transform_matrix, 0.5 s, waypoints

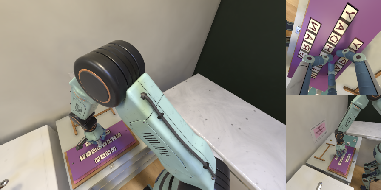R 393 216 879, -6 0 -100, 100 1 -6, 17, tips 0 -9 140, 20 5 144, -20 4 144. Base. Camera 37 165 1544, 56 -39 -73, -57 -82 0
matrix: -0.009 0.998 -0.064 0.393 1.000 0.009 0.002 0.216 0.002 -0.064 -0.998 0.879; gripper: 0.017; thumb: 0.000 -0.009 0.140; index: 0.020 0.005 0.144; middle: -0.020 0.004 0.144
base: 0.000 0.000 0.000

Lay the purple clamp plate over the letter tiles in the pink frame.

matrix: -0.009 0.999 -0.036 0.393 1.000 0.009 0.001 0.216 0.001 -0.036 -0.999 0.872; gripper: 0.002; thumb: 0.000 -0.005 0.137; index: -0.005 0.000 0.131; middle: 0.005 0.001 0.131
